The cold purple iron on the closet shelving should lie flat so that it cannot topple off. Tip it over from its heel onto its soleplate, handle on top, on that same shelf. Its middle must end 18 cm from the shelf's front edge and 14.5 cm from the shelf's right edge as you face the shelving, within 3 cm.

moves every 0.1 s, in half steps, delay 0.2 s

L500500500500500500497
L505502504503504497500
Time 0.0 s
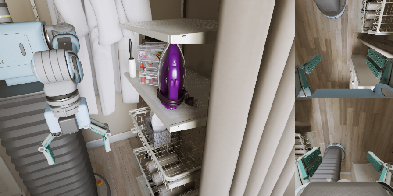C527 R355580292500600500407500463120e334541345 L454580331500600500593500537120e433541384

L514506510507508490491
L522510517511514482500
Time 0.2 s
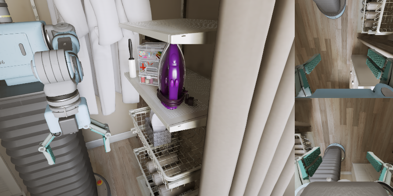C527 R355580292500600500407500463120e334541345 L455580331501600501593499536117e433541384

L529514523515520477495
L531514523515524475500
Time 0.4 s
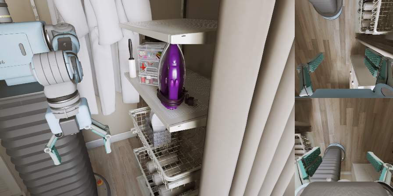C527 R355580292500600500407500463120e334541345 L457581333507600504595492531111e432541384

L531512523517524476494
L531508523519524476500
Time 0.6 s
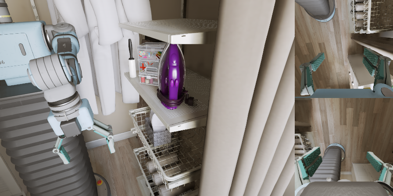C527 R355580292500600500407500463120e334541345 L460582335516598509596483523106e431544384

L531504523519526476495
L529502523519526476500
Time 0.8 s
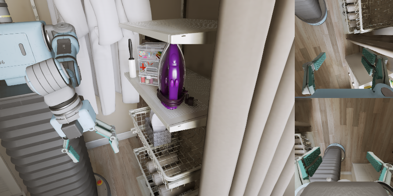C527 R355580292500600500407500463120e334541345 L463583337524596513596474513100e430545384

L527500522521526477494
L527498522521526477500
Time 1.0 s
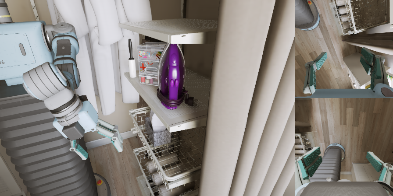C527 R355580292500600500407500463120e334541345 L466584340533593517594466502095e428548384

L525496522521526479494
L525494524522526479500
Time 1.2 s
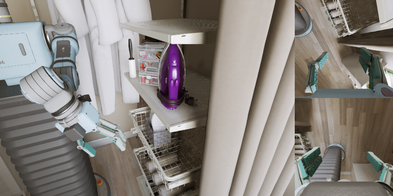C527 R355580292500600500407500463120e334541345 L469583342542588520591459490088e427550385

L524494525524526480494
L522494525524524480500
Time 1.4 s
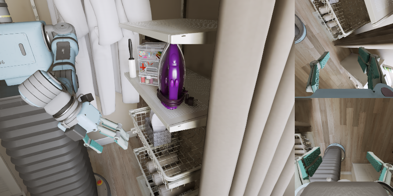C527 R355580292500600500407500463120e334541345 L472583344550584522586454479082e425553386

L521492527526524480494
L522492531528524481500
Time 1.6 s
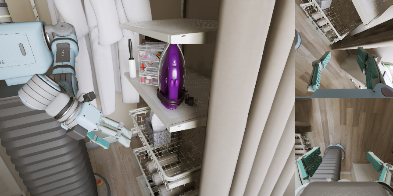C527 R355580292500600500407500463120e334541345 L474582346558578524580450467076e423557387

L522492533528522483493
L521492535528520483500
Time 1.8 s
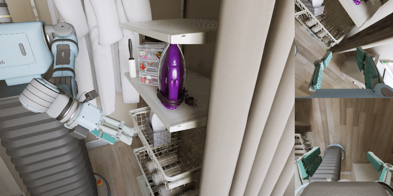C527 R355580292500600500407500463120e334541345 L477581350565572525573449455070e422560389

L522492540530520483493
L522494546532520484500
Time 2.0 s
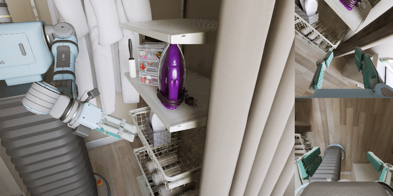C527 R355580292500600500407500463120e334541345 L479580353571565527567450445062e421564391

L522494548532518484493
L521494550532516484500
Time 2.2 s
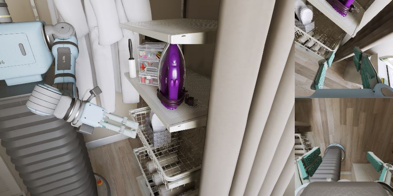C527 R355580292500600500407500463120e334541345 L481580358576558528559453435055e419569395

L522494554533516485500
L523494557533516486500
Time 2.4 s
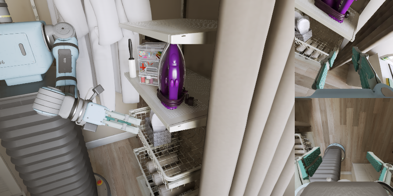C527 R355580292500600500407500463120e334541345 L483579363581551529553457426048e418573398

L525494559533516486500
L524494561533516485500
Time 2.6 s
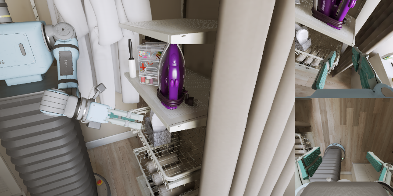C527 R355580292500600500407500463120e334541345 L486578368585544529546464419048e418578403

L522494560533516485497
L523492558533516485500
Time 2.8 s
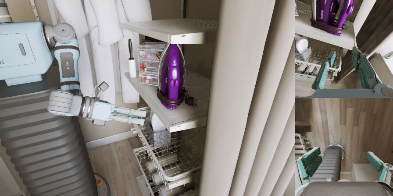C527 R355580292500600500407500463120e334541345 L488578374589536528539472412048e417582409

L522490556533516485500
L521488552532516484500
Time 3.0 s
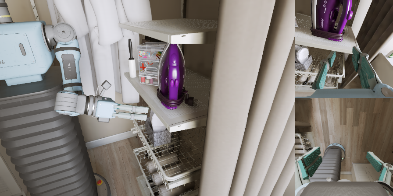C527 R355580292500600500407500463120e334541345 L491577380592529526532481407045e417586416

L518488547530518483500
L518488540530520483500
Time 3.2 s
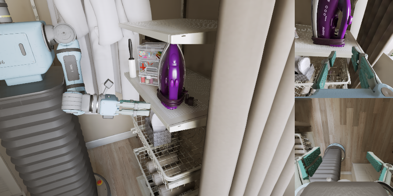C527 R355580292500600500407500463120e334541345 L493576386595521523525490404045e418590423

L515486535530522483500
L509488527525520486500
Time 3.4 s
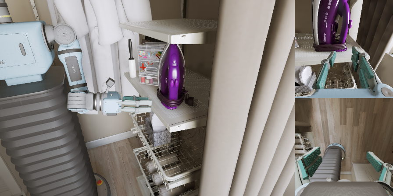C527 R355580292500600500407500463120e334541345 L495575390598513517517499402045e419592431

L507488521522520488500
L505490512517516490500
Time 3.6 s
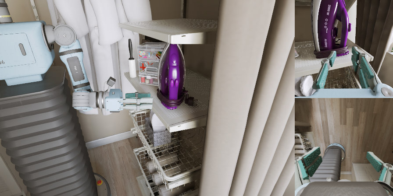C527 R355580292500600500407500463120e334541345 L496573393599507510510508401045e420593439

L502494507513514491500
L501496504508510494500
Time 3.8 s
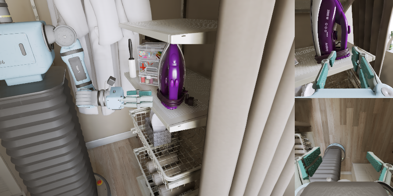C527 R355579292500600500407500463120e334541345 L496572395600503504504514401045e422594445

L501496502505506497500
L501498502504502499500
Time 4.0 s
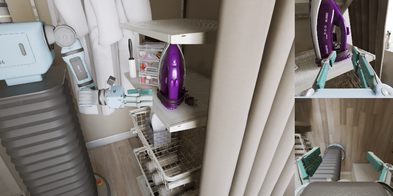C527 R355580292500600500407500463120e334541345 L496572395600501500500517401045e422594448

hold
hold
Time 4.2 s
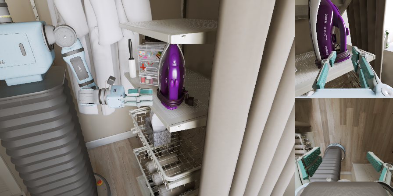C527 R355580292500600500407500463120e334541345 L497572395600500499499519402045e423594449

L502500501
L516500501500502500500
L537500500
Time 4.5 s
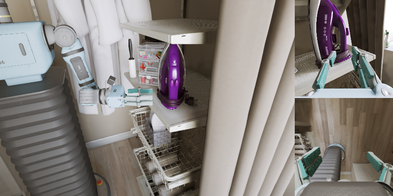C527 R355580292500600500407500463120e334541345 L497572395600500499499519402045e423594449

L558500502
L568500501
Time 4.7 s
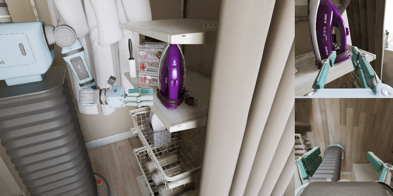C527 R355580292500600500407500463120e334541345 L499572395600500498498519402045e427593451

L564500501
L554500501
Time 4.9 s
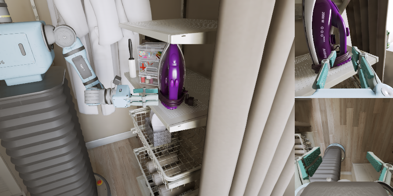C527 R355580292500600500407500463120e334541345 L505571395600500498498519402045e435590452

L544500500
L538500498
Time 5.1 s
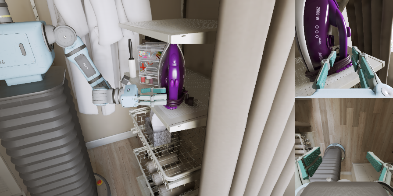C527 R356580292500600500407500463120e334541345 L512572395600500498498519402045e440587452

L531498500
L524498503
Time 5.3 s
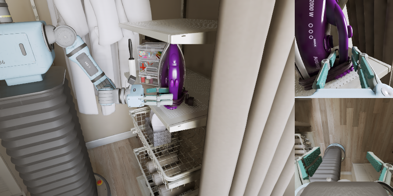C527 R356580292500600500407500463120e334541345 L517572395600500498498519402045e444586452

L516500502
L510500503500500500460
